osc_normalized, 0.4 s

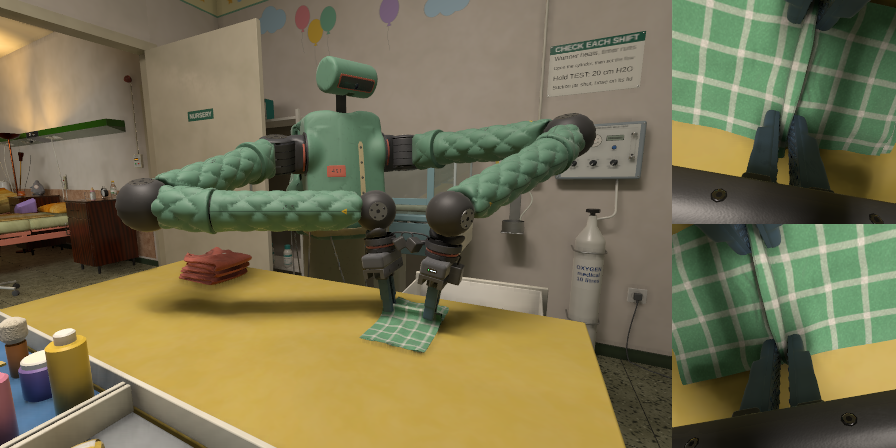R 662 -40 850, 11 12 -99, 74 -68 0, 9. L 722 25 850, -10 -12 -99, -73 68 0, 10. Base. Camera 1330 -298 1143, -97 20 -16, 21 98 -2

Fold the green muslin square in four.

[-0.005, 0.010, 0.228, 0.021, -0.013, 0.001, 0.92, 0.003, 0.024, 0.223, 0.002, -0.001, 0.006, 0.90, 0.000, 0.000, 0.000]
